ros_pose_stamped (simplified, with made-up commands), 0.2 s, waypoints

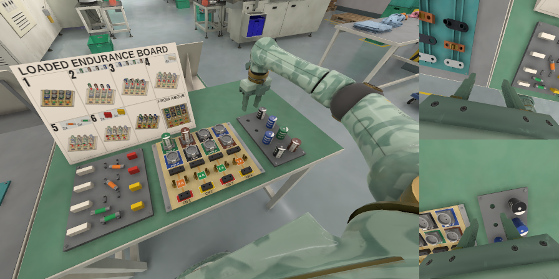R 566 -394 89, 0 0 -100, 4 -100 0, 49. L 415 436 164, 0 0 -100, 1 -100 0, 58. Base. Head -23 50. Camera 144 -30 494, 60 -25 -76, -39 -92 0
right_pose: {position: {x: 0.5664, y: -0.3941, z: 0.0892}, orientation: {x: 1.000, y: 0.021, z: -0.001, w: 0.001}}
right_gripper: {position: 0.0489}
left_pose: {position: {x: 0.4151, y: 0.4358, z: 0.1636}, orientation: {x: -1.000, y: -0.004, z: 0.002, w: 0.001}}
left_gripper: {position: 0.0577}
base: {forward: 0.0000, left: 0.0000, turn_left: 0.000}
head: {pan: -0.398, tilt: 0.865}

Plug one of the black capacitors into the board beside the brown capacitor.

right_pose: {position: {x: 0.5665, y: -0.4231, z: 0.0887}, orientation: {x: 1.000, y: 0.017, z: 0.001, w: 0.007}}
left_pose: {position: {x: 0.4150, y: 0.4355, z: 0.1637}, orientation: {x: -1.000, y: -0.004, z: 0.002, w: 0.001}}
base: {forward: 0.0000, left: 0.0001, turn_left: 0.000}
head: {pan: -0.397, tilt: 0.865}
